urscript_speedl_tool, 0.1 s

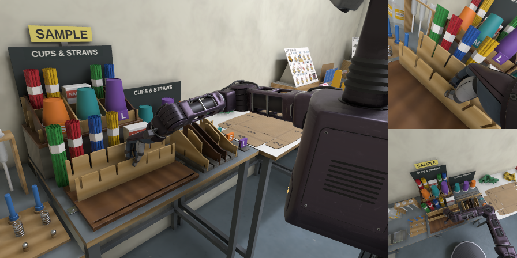R -169 398 659, -20 97 -15, -82 -9 56, 2, tips 13 31 104, 18 47 105, 4 44 105, -10 41 103, -24 42 92. Base. Camera 452, 2 39 92, 100 -5 0

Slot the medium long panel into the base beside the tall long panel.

speedl(in_tool([0.018, 0.003, -0.057, 0.00, 0.00, 0.00]), a=5)
rq_move(227)
set_thumb([0.000, -0.027, 0.001])
set_index([0.000, 0.024, -0.001])
set_middle([0.000, 0.026, 0.001])
set_ring([-0.001, 0.027, 0.006])
set_little([0.000, 0.016, 0.000])
set_base([0.000, 0.000, 0.00])
